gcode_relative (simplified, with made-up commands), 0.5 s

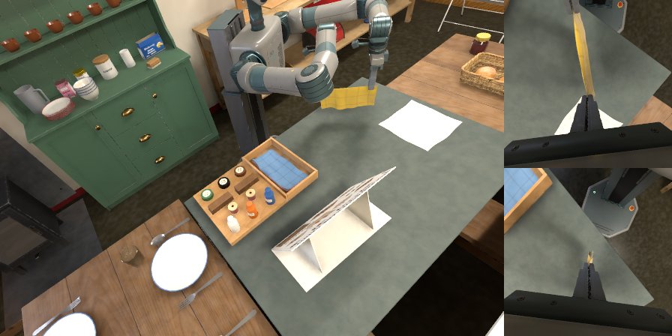R 396 -87 194, 0 0 -100, -22 98 0, 2. L 587 -42 195, 0 -1 -100, -22 97 -1, 2. Base. Camera 673 -1182 985, -40 53 -75, 90 40 -19

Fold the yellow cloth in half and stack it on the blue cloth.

T1 G91 G1 X0.0 Y-0.3 Z0.0 A0.0 B0.0 C0.0 S2.9
T2 G91 G1 X0.0 Y-0.3 Z0.0 A0.0 B0.0 C0.0 S3.2
M100 (base) 0.1 0.0 -14.0
